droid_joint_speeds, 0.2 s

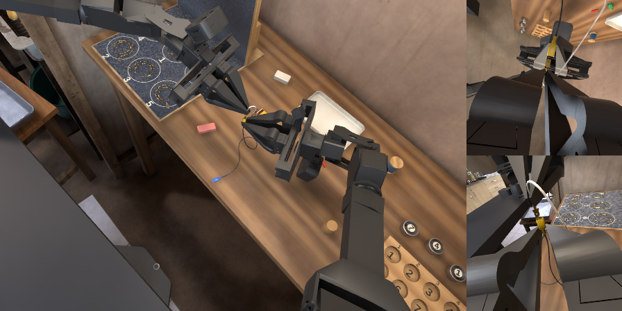R joints 18 41 74 78 86 63, 481 -124 151, -33 92 -22, 94 34 3, 6. L joints 45 46 53 68 38 -79, 476 -111 195, 13 -93 -34, 99 13 2, 2. Camera 204 -283 636, 39 25 -89, 68 -72 10

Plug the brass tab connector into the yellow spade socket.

[-0.01, 0.34, -0.68, -0.19, 0.55, 0.24, 1.00, -0.04, 0.10, -0.17, 0.17, 0.18, -0.28, 1.00]
